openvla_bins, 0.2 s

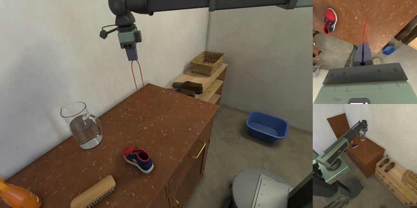R -97 -194 605, 11 79 61, 1 -61 79, 1. Camera 724, -10 -79 -61

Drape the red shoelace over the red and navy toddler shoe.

129 129 127 128 127 127 0
